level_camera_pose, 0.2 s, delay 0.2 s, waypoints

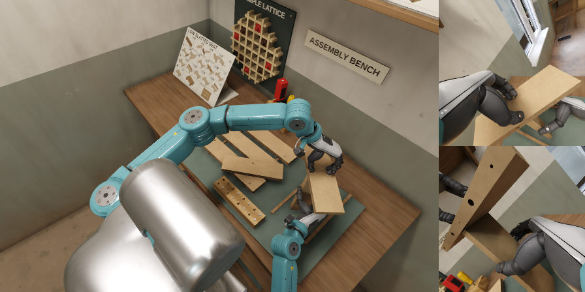R 316 776 450, 7 0 100, 100 0 -7, 59, tips 15 9 124, 24 83 125, 7 83 125. L 312 650 451, 3 100 -10, -100 3 5, 35, tips 15 -21 124, 24 -71 125, 6 -72 125. Base. Camera 959, 0 77 64, 100 0 0
R579694362507500600600500493059t500500500i500500500m500500500 L578662363503600490400503505035t500500500i500500500m500500500 B500500500

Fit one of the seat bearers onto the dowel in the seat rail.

R579694363506500600600500494045t502540490i497479497m499479495 L578668363501600490400502506010t501482496i499508498m500508498
